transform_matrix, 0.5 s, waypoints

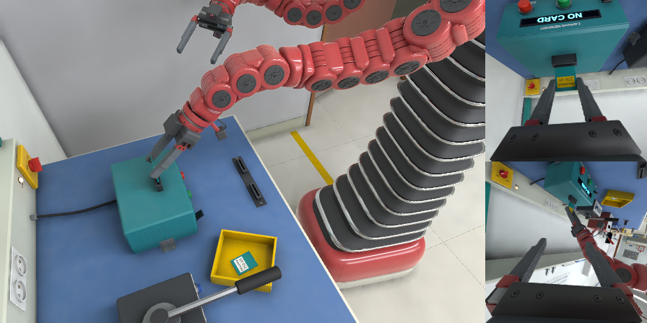R 673 -36 302, 52 80 -29, -86 50 -14, 80. L 812 198 167, 70 13 -70, -18 98 0, 41. Camera 713 752 758, -13 -66 -74, -98 19 0
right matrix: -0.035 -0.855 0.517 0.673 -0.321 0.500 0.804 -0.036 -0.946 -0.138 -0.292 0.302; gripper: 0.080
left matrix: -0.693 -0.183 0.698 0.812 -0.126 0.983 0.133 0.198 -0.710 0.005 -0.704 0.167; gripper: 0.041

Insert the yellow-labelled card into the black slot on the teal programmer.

right matrix: -0.034 -0.855 0.518 0.673 -0.321 0.500 0.805 -0.036 -0.947 -0.138 -0.291 0.302
left matrix: -0.692 -0.183 0.698 0.813 -0.126 0.983 0.133 0.198 -0.710 0.004 -0.704 0.161; gripper: 0.031
